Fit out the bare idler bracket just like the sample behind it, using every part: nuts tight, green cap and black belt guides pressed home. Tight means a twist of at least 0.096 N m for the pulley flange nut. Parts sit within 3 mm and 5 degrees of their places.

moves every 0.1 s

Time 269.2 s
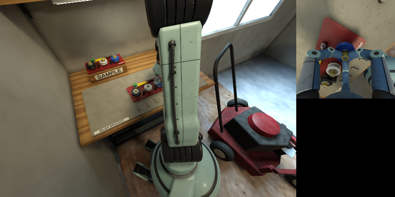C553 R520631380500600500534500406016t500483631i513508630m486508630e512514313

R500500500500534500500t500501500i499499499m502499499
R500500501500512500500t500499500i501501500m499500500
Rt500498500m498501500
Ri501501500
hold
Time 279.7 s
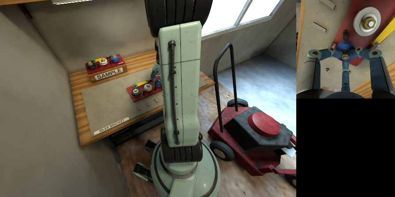C553 R520631381500600500455500589015t500483633i514507633m487508633e512514313

R501500500500558500500
R501500501500559501500
R501500501501559500500
R501500500500559500500
R501500500500558500500
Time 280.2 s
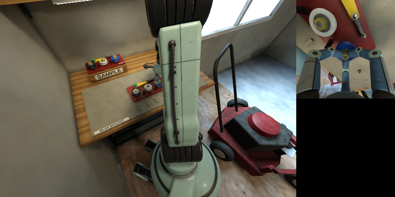C553 R520631381500600500558500582015t500483633i514507633m487508633e512514313

R501500500500559500500
R501500500501558500500
R501500500501559500500
R500500500500558500500
R500500500500559500500
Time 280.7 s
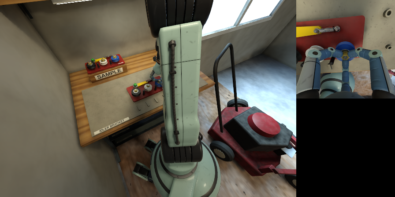C553 R520631380500600500597500475015t500483633i513507633m487507633e512514313

R500500500500558500500
R500500500500558500500
R500500500500558499500
R500500500500558499500
R500500500500554500500t500505497i492496494m507496495
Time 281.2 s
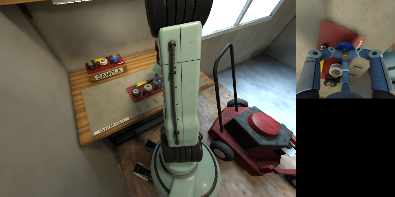C553 R520631380500600500533500406015t500483633i513507633m487508633e512514313

R500500500500534500500t500502499i497499498m502498498
R500499500500512500500t500499500i501500500m499500500
R500499500500502500500t500496500i503502500m497502500
Rt500495500i504502500m496502500
Rt500497500i505503500m496502500
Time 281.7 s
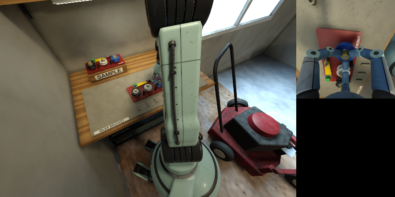C553 R520631380500600500503500400022t500479633i516509633m484509633e512514312

Ri503502500
R500500500500496500500i501501499m499501500
R500500500500477500500
R501500500500456500500
R501500500500446500500
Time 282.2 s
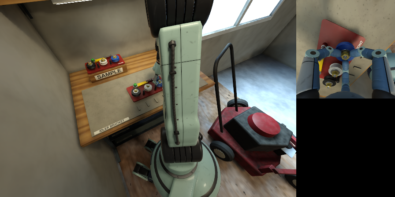C553 R520631380500600500535500406025t500479633i518510633m482510633e512514312

R501500500500443500500
R500500500500444500500
R500500501500445500500
R500500501500444500500
R500500500500444500500
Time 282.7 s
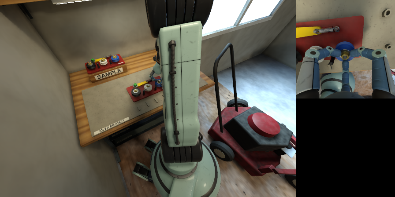C553 R520631381500600500600500495025t500479633i518510632m482510633e512514312

R500500500500444500500
R500500501500444500500
R500500501499444500500
R500500500499444500500
R499500500500443500500
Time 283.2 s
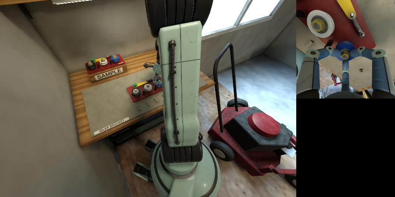C553 R520631381500600500554500584025t500479633i518510632m482510633e512514313

R499500500500444500500
R500500500500444500500
R500501500500444500500
R500500500500444500500
R499500500500443500500t500506500i496498500m505497500
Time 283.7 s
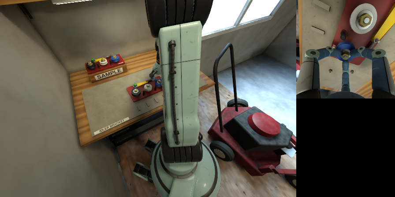C553 R520631381500600500455500589025t500479633i518510632m482510633e512514313

R499500500500443500500
R500500499500448500500i496498500
R500500500500467500500t500499499i496498500m505497499
Ri496497500m502499500
Rt500501499i499499499m501500499
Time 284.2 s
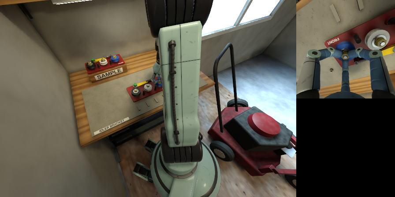C553 R519631381499600500412500547015t500482632i513507633m487507633e512514313

Rt500504498i496498497m504498497
R501500500500504499500t500507497i493496495m508496494
R501500500500523500500t500509495i489494492m512493491
R500500500500544500500t500511493i485492488m515490487
R500500500500555500500t500511493i484492487m514491488
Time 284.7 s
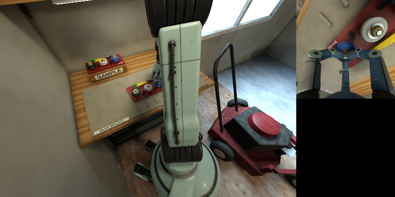C553 R520631381500600500440500580012t500485632i512507632m489506632e512514313

R500500500500557500500t500512492i483490486m516490486
R501500500500557500500t500514490i482489483m518490484
R501500500500557500500i481489483m519489483
R500499500500556500500
R500499500501557500500
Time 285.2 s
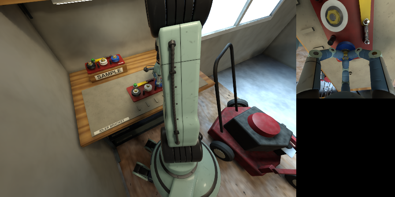C553 R520631381500600499540500592012t500486632i512507632m489506632e512515313

R501500500501558500500
R501500500500554500500
R501499500500544500500
R500499501500532500500
R500500501501526500500
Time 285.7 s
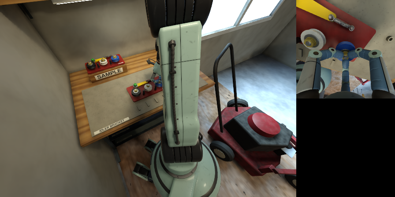C553 R520631380500600499594500533012t500485632i512507632m489506632e512514313

R501499501501524500500
R501499501500525500500
R501500501500524500500
R501500501500519500500
R500500501500512500500
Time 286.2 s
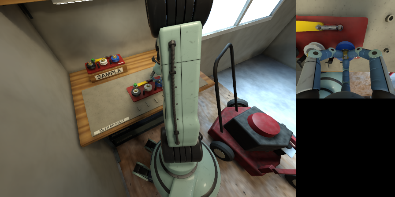C553 R520631380500600500600500494012t500485632i514506632m489507632e512514313

R500500501500494500500t500515489i479490482m518489484
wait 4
Rt500508495i489495492m510494493
R500499500t500499500i499500500m501500500
Rt500498500i502501500m498501500
R501499500t500496500i504502500m496502500
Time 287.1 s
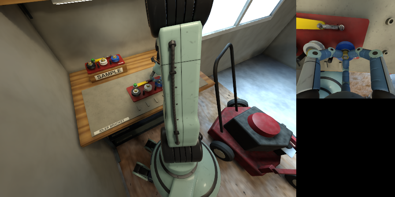C553 R520631380500600500600500502014t500484632i513507633m488508633e512514313

R502496501t500495500i505503500m494503500
R504492502t500495500i504503500
R509484503t500498500i502502500
R515476506t500496500i504503500m495503500
R523468510t500488503i514508506m486508506
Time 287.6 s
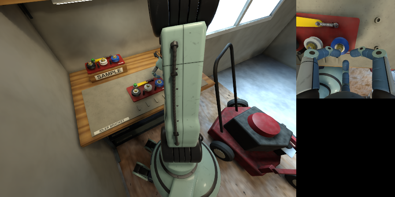C553 R525622382500600500600500502029t500477632i519511633m481511633e513513310

R529463512t500482510i524514514m476514514
R532461514t500469513i530517513m469518513
R533461515t500466510i533520507m470517507
R532463514t500461505i532519502m468518502
R529466512500500499500t500472502i522513500
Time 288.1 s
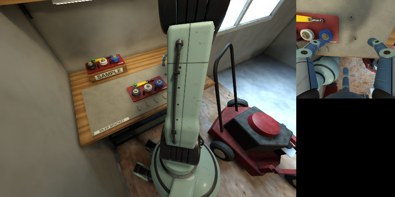C553 R542601390499600500600501502130t500429647i565538647m436537648e518513310

R519478508t500482500
R510488504m497502499
R504495502
hold
hold
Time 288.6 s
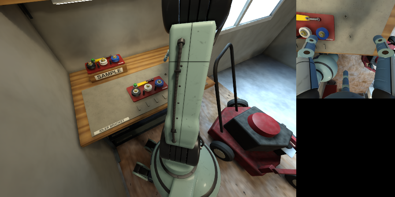C553 R546596391500600500600500502142t500417647i571541647m429541647e520513311

hold
hold
hold
hold
hold
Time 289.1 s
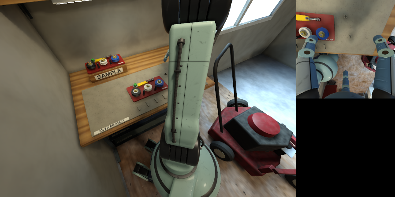C553 R546596391500600500600500502142t500417647i571541647m429541647e520513311

hold
hold
hold
hold
hold
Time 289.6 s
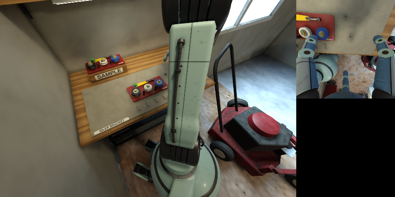C553 R546596391500600500600500502142t500417647i571541647m429541647e520513311

done
